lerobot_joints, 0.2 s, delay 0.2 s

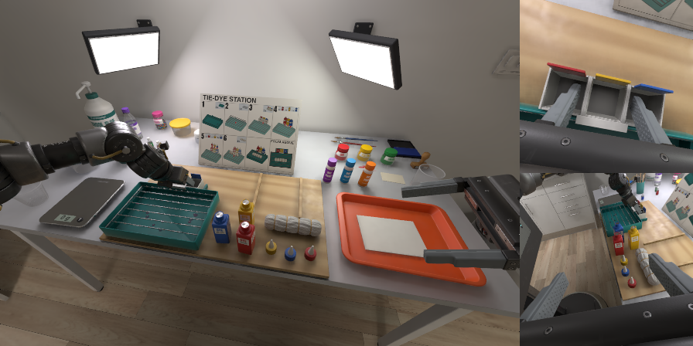R joints 43 74 -10 141 -50 33 -86, 355 -219 301, 13 90 -42, 99 -13 3, 110. L joints 89 50 -97 97 -58 -22 -52, 644 353 54, 52 -3 -86, -6 -100 0, 68. Torso joints 608. Camera 135 9 563, 76 8 -65, 11 -99 0
{"right_j1.pos": 43.3, "right_j2.pos": 74.4, "right_j3.pos": -9.8, "right_j4.pos": 141.1, "right_j5.pos": -50.4, "right_j6.pos": 32.7, "right_j7.pos": -86.0, "right_grip.pos": 100, "left_j1.pos": 88.8, "left_j2.pos": 50.1, "left_j3.pos": -96.6, "left_j4.pos": 96.7, "left_j5.pos": -58.4, "left_j6.pos": -22.1, "left_j7.pos": -52.2, "left_grip.pos": 62, "t1.pos": 607.8}

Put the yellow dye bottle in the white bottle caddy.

{"right_j1.pos": 43.3, "right_j2.pos": 74.3, "right_j3.pos": -9.8, "right_j4.pos": 141.0, "right_j5.pos": -50.4, "right_j6.pos": 32.8, "right_j7.pos": -86.1, "right_grip.pos": 100, "left_j1.pos": 93.1, "left_j2.pos": 50.9, "left_j3.pos": -94.9, "left_j4.pos": 104.1, "left_j5.pos": -65.9, "left_j6.pos": -22.0, "left_j7.pos": -44.7, "left_grip.pos": 62, "t1.pos": 607.8}
